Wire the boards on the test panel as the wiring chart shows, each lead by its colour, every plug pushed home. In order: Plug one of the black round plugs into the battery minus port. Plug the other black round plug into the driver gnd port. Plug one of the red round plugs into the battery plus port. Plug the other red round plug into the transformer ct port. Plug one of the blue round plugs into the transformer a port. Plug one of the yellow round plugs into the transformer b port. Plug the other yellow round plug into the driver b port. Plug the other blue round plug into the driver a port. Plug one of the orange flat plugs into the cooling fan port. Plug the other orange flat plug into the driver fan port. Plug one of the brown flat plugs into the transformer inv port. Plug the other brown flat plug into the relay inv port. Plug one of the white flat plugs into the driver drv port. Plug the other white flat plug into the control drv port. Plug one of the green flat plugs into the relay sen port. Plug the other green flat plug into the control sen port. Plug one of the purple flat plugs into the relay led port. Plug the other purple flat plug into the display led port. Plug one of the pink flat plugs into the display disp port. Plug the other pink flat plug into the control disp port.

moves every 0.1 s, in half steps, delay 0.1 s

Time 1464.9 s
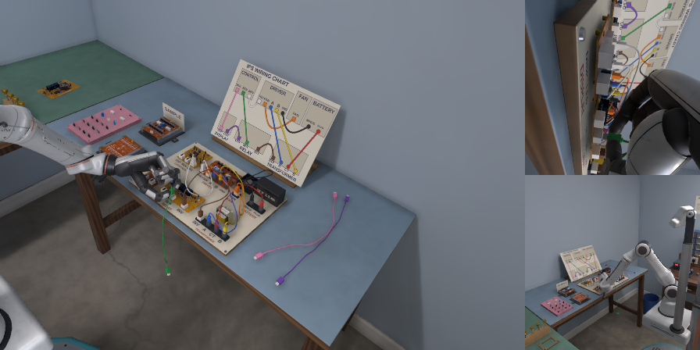C542 R454716459577545454559480578000t521552654i526581656m509564589r485561579l469560572e372612394

hold
hold
R502500499
R502504499
R500504497
Ri501494497
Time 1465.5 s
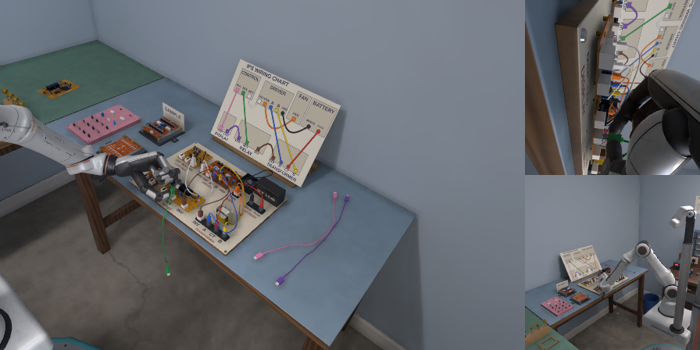C542 R454716459577545454559480578000t520552654i526581656m509564589r485561579l469560572e372612394

R502502496t503508497i502492497
R502502496t503509496i502491496
Rt503510496i502490495
Rt503511495i502489494
Rt503512494i502487493
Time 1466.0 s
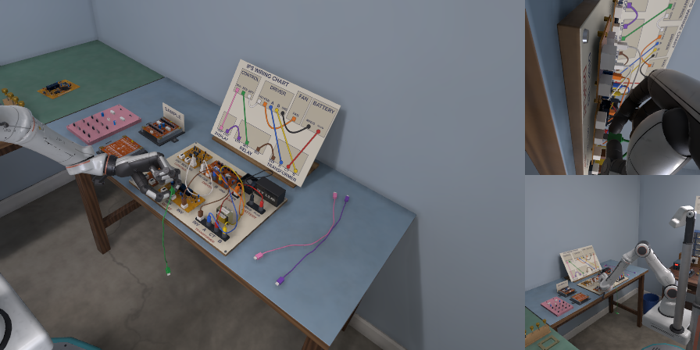C542 R454716459577545454559480578000t520553654i526581656m509564589r485561579l469560572e372612395

hold
Rt503512495i502488494
R501502494
hold
R502502493
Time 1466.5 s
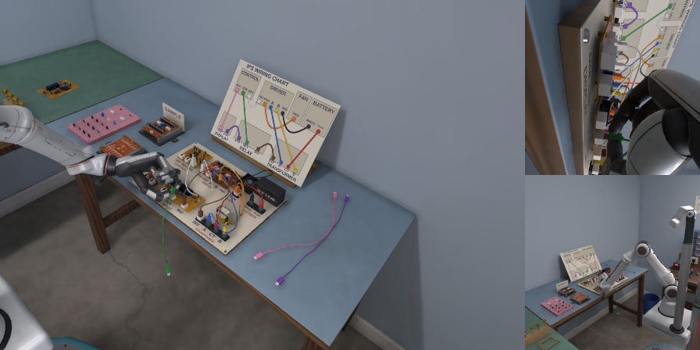C542 R454717459577545454559480578000t520553653i527581656m509564589r485561579l469560572e372612395

hold
hold
hold
R501500494
R501498494
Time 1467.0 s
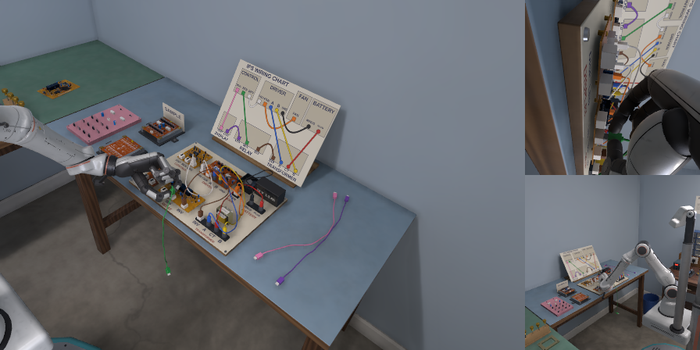C542 R454717459577545454559480578000t520553654i527581656m509564589r485561579l469560572e372612394

hold
hold
hold
R502502496
hold
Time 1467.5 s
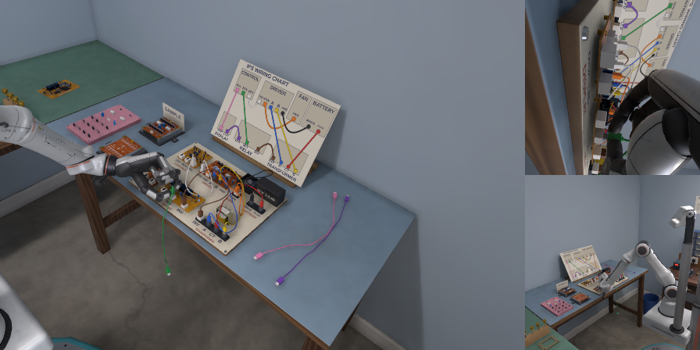C542 R454716459577545454559480578000t520553654i527581656m509564589r485561579l469560572e372612394

R501502494
hold
hold
R503502495509500511500
R503500495516500520500t502511495
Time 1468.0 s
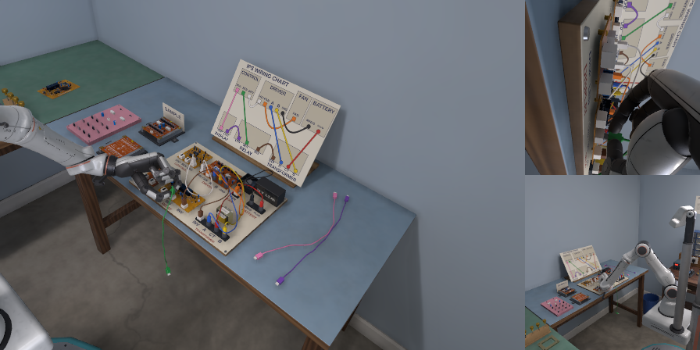C542 R454717459576546454559480578000t520553654i527581656m509564589r485561579l469560572e372612394

R505500493519500526500
R505502493519498526500
R504502492520498525500
R504502492518500522500
R501504494511500514500
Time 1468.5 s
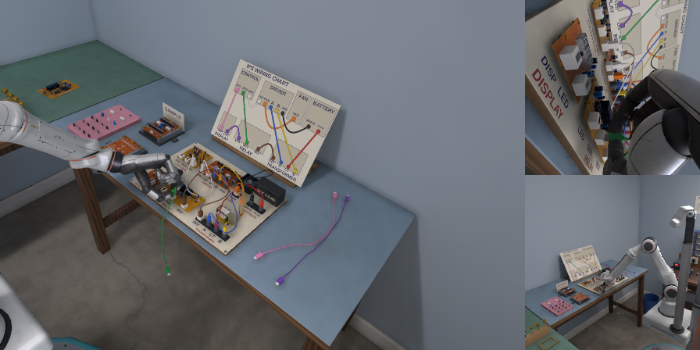C542 R454718459564569465563480575000t518554653i527581656m509564589r485561579l469560572e373605384

R499504496
hold
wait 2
R500504497
hold
R502504499
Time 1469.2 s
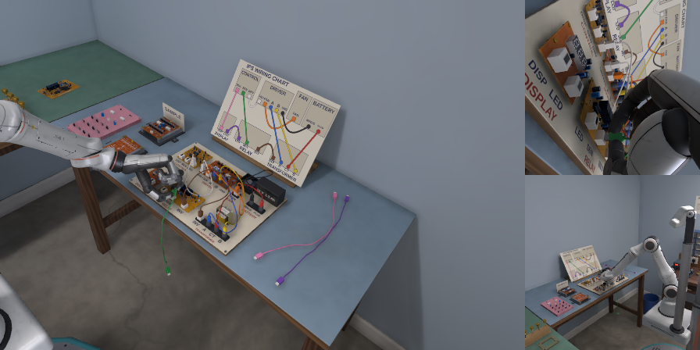C542 R454718459561572467564480574000t518554653i527581656m509564589r485561579l469560572e373604381

hold
hold
hold
hold
hold
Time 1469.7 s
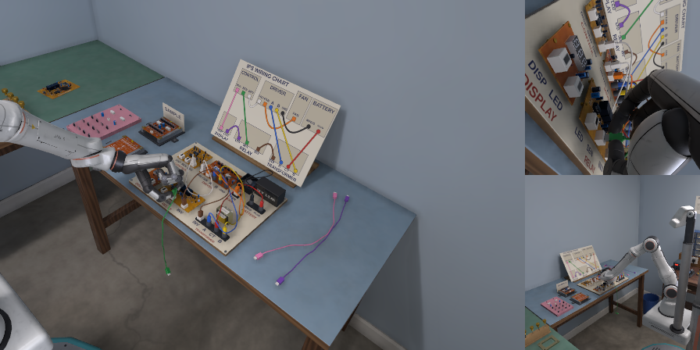C542 R454718459561572467564480574000t518553653i527580656m509564589r485561579l469560572e373604381

hold
hold
hold
R500504497501500492500
R497504497502500483500
R496504498501500479500
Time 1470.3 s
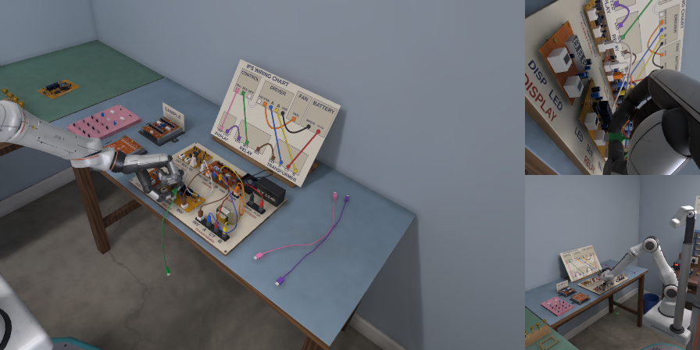C542 R454718459562571467564478574000t518553653i527580656m509564589r485561579l469560572e373604382

R496504498500500482500
R499504498500500487500
hold
R500502497
hold
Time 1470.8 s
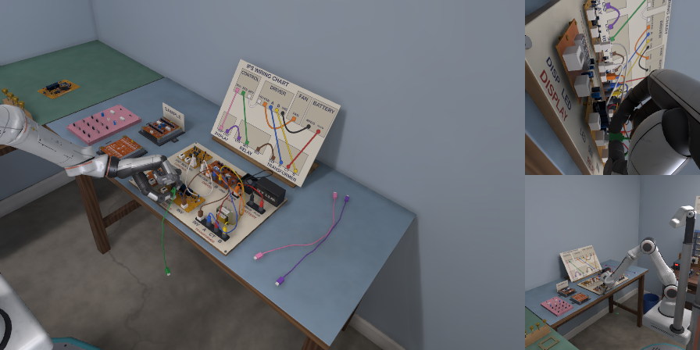C542 R454718459570563468561470573000t518553653i527580656m509564589r485561579l469560572e373606386

hold
hold
R499502498500500500500
hold
hold
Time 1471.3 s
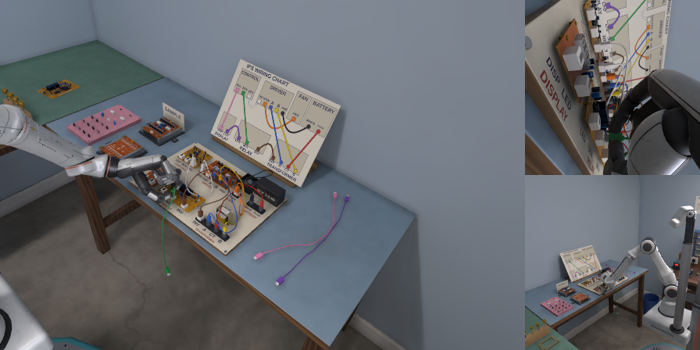C542 R454717459570563468561470573000t518553653i527580656m509564589r485561579l469560572e372606386

R497502500
hold
hold
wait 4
R497502500496500495500
R499502498492502491500
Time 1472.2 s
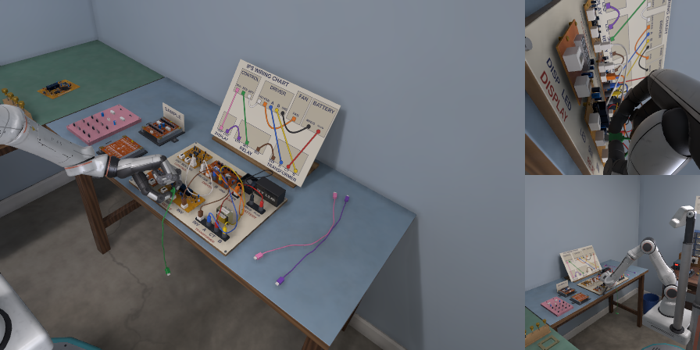C542 R454717459570563468561470573000t518553653i527580656m509564589r485561579l469560572e372606386

R500502500490508488500
R499502498491514489500
R499502498492514491500
R499502498491508492500
R499502498491498492500
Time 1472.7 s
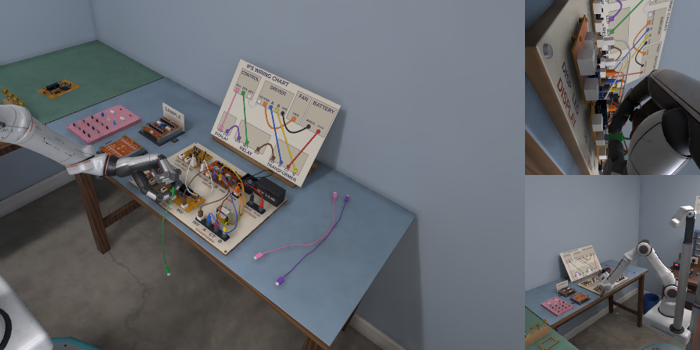C542 R454717459572555458564470570000t518553654i527580656m509564589r485561579l469560572e372611393

R499502498494486492500
R500500497496480495500
R500500497499478498500
R500502497500482500500
R502502499500490500500
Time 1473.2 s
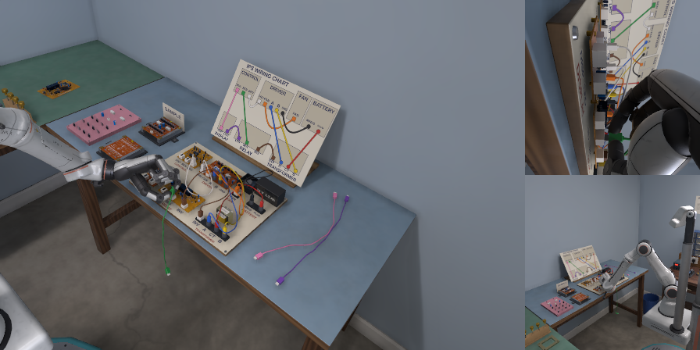C542 R454717459580549465553470579000t518553654i527580656m509564589r485561579l469560572e372609391

R502502499500502500500
R502502499500512500500
R502502499500512500500
hold
R500502497500502500500
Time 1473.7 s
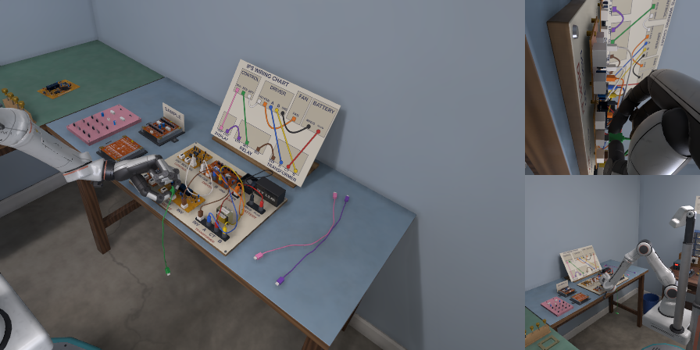C542 R454717459578549462556470577000t518553653i527580656m509564589r485561579l469560572e372610392

hold
hold
Rt506512495
R500498497
R500494497
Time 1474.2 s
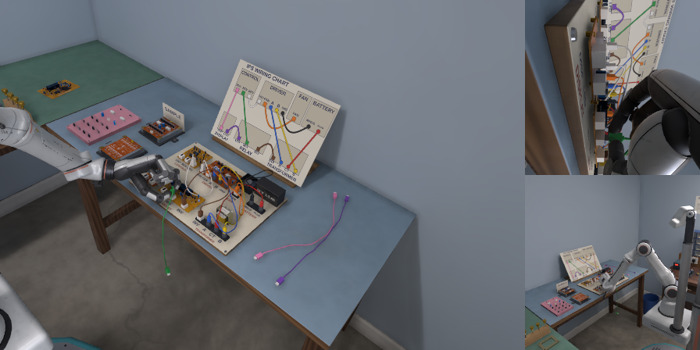C542 R454717459578550462557470577000t518553654i527580656m509564589r485561579l469560572e372610392

R502494499505502503500
R502494499516506513500t503508496i500492496m500500499
R503494497522508521500t504505498i499496498
R503496497523506522500i500495498
R502498496522504521500
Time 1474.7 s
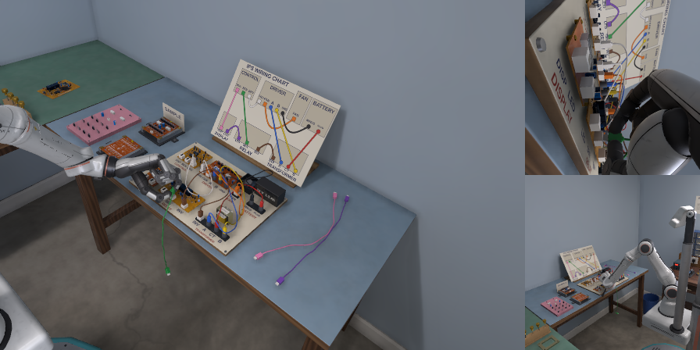C542 R454717459572559464562468572000t519552654i526580656m509564588r485561579l469560572e372608389

R502498496522504521500i501494497
R502500496517502517500m500500501
hold
R499500498501500502500
Rt502507498i501493497
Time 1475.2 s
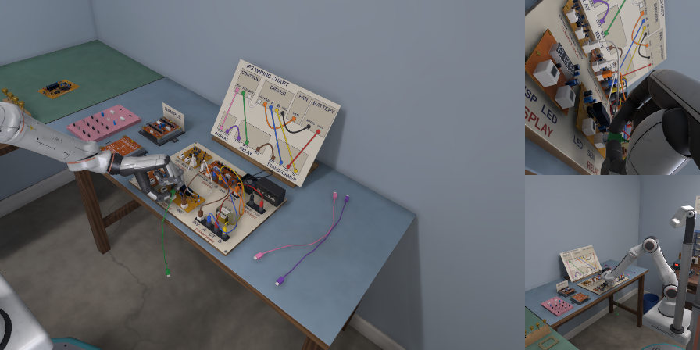C542 R454718459561575473569468565000t521552654i526581656m509564589r485561579l469560572e373604382

Rt503508497i502492496
Rt503510496i502490495
Rt503511495i502489494
Rt503512495i502488494
Ri502487493
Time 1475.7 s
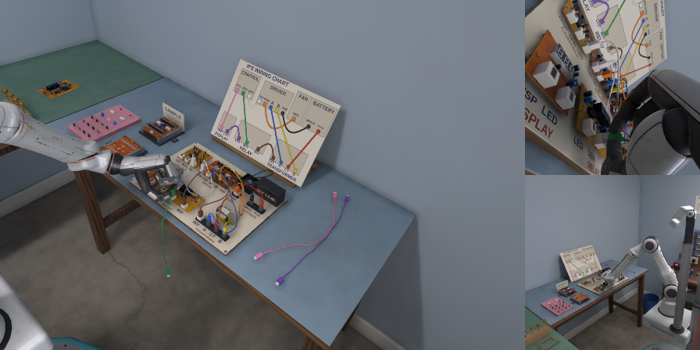C542 R454718459561575473569468565000t520553654i526581656m509564589r485561579l469560572e373604382

hold
hold
R500500497500498500500t503510495i503488494
R501500494500496500500t502509496i502490495
R501500492500494500500
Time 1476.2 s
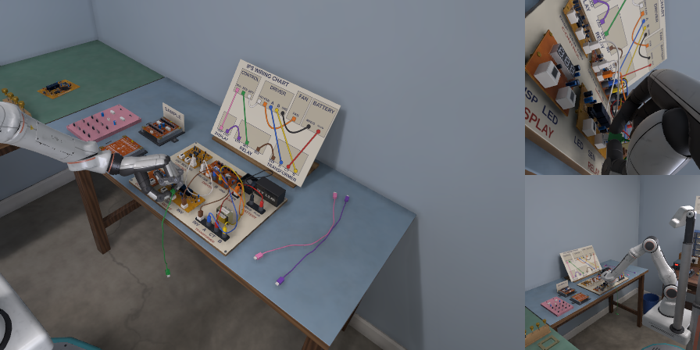C542 R454718459561575473568468566000t520553654i527581656m509564589r485561579l469560572e373604381

R501500492500492500500t502508497i501491496
R501500494500492500500
R501500494500494500500t503505498i501494497
R501500494500496500500
Rt503506497i501493496
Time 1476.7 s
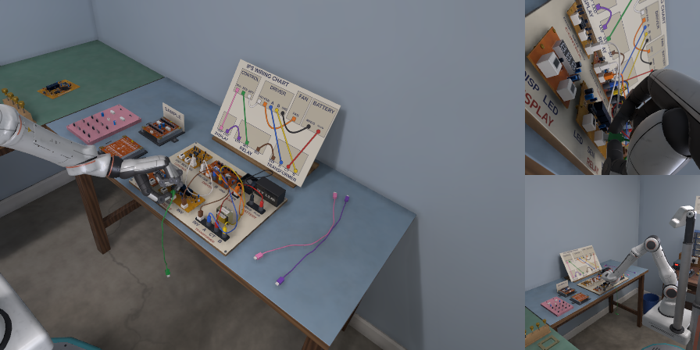C542 R454718458562575477564468569000t520553654i526581656m509564589r485561579l469560572e373603379

Rt503507497i502492496
hold
Rt502507497
hold
hold
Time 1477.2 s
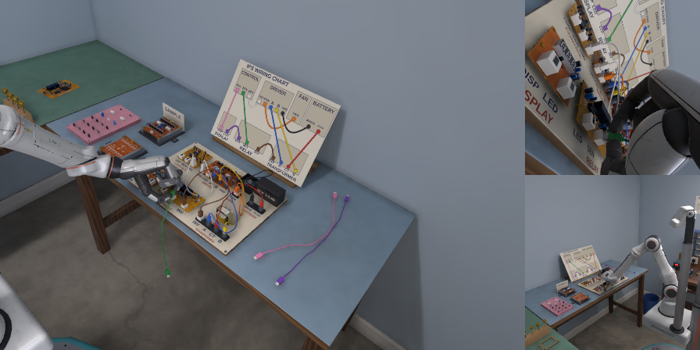C542 R454718458562575477564468570000t521553654i527581656m509564589r485561579l469560572e373603378

R499500498493500495500
R498500501481500490500
R497502503473498486500
R495502504472498484500
R495502504475500485500
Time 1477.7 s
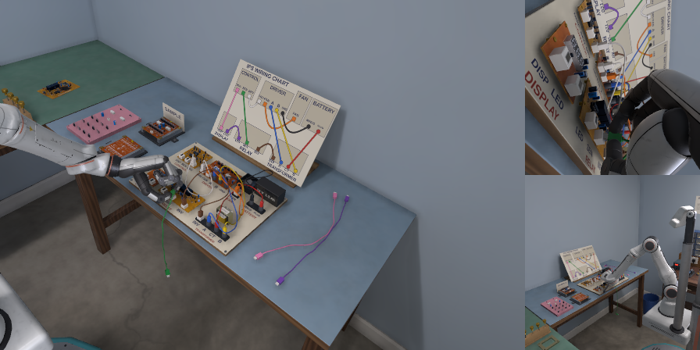C542 R454717458567568470562472574000t521553654i527581656m509564589r485561579l469560572e372604382

R497504503476500486500
R498504501477500488500
R498504501481500490500
R497504500489500493500
R500504497
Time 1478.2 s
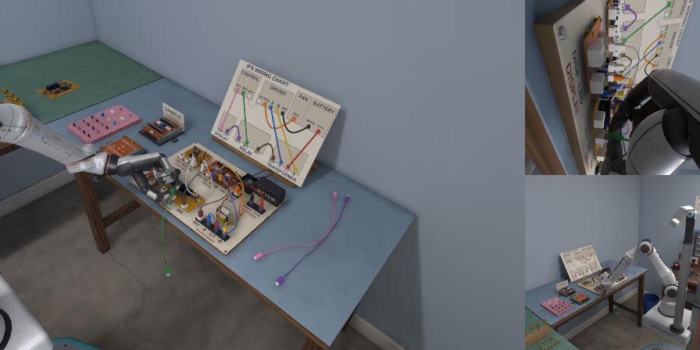C542 R454717459574551457559482579000t520553653i527581656m509564589r485561579l469560572e372610391

hold
hold
hold
R501504494503500497500t503508497i501491496
R499506496506500495500t503509497i501490495
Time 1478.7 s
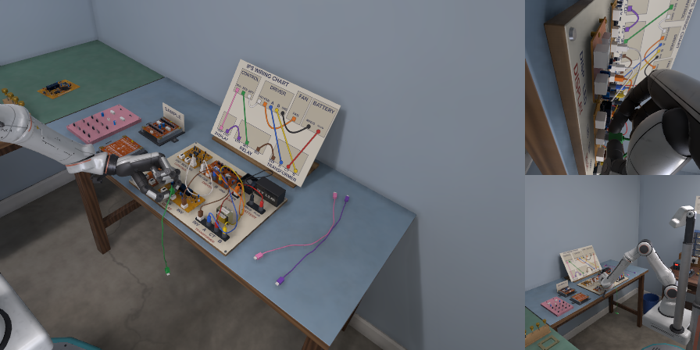C542 R454717459575550457558482579000t520553653i527581656m509564589r485561579l469560572e372610391

R498506494508500494500i501489495
R499506493508500494500
R501508494505500493500
R501508494502500496500
hold
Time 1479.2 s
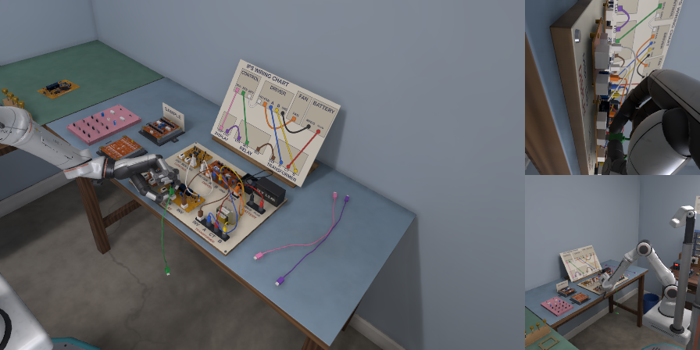C542 R453718459578549460557473578000t519553653i526581656m509564589r485561579l469560572e372611393

R502508493500502500500
hold
hold
R503506495500506500500
R503506495501512502500
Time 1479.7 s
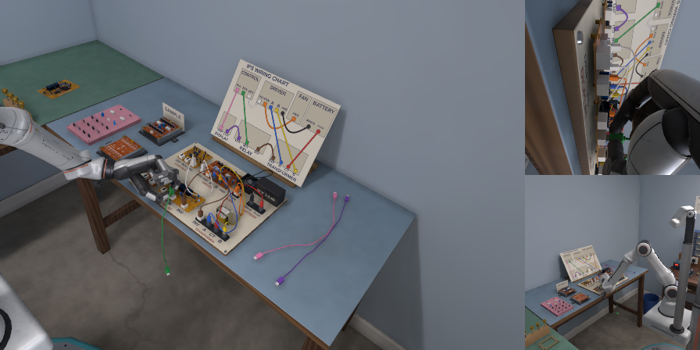C542 R453718459577549460557473577000t519553653i526581656m509564589r485561579l469560572e372611393

R503508495501514504500
R503508495501514504500
R501508494499510498500
R501508494497506493500
R499508496495500491500t503508497
